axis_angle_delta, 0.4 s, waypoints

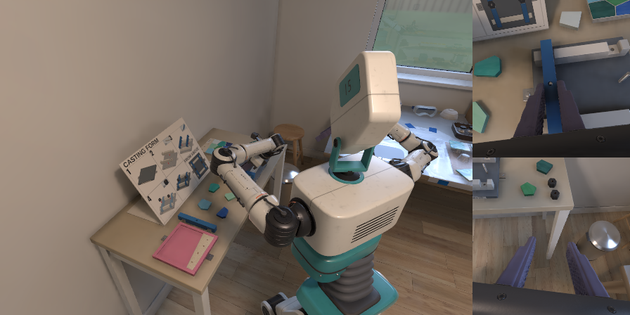R 503 -324 161, 58 27 -77, 42 -91 0, 50. L 570 92 46, 50 39 -77, 63 -78 1, 20. Base. Camera -355 582 844, 74 -37 -57, -45 -89 0

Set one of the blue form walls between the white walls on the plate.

right position: 0.0 0.0 0.0
left position: 0.0 0.0 -1.0; gripper: 0.0
